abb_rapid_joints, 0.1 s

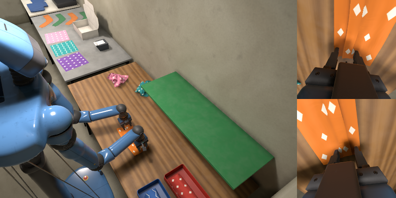R joints -12 10 86 -2 -88 -79, 522 -129 21, 14 0 -99, 99 1 14, 48. L joints -17 10 86 -2 -88 -73, 512 95 21, 14 0 -99, -99 -1 -14, 48. Torso joints 735. Base. Camera 118 -825 1348, 38 59 -72, 85 -52 2
T_ROB_R: MoveAbsJ [-12.0,9.8,85.9,-1.7,-87.5,-78.7], vmax, fine, tool0;
T_ROB_R: g_MoveTo 48.3;
T_ROB_L: MoveAbsJ [-16.7,9.8,85.9,-2.3,-87.8,-72.9], vmax, fine, tool0;
T_ROB_L: g_MoveTo 48.1;
Set_torso [734.7];
Set_base [0.0,0.0,0.0];

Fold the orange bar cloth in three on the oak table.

T_ROB_R: MoveAbsJ [-11.6,11.9,83.1,-1.6,-87.2,-79.0], vmax, fine, tool0;
T_ROB_L: MoveAbsJ [-16.2,11.5,83.5,-2.2,-87.1,-73.4], vmax, fine, tool0;
Set_base [-0.2,0.0,0.0];
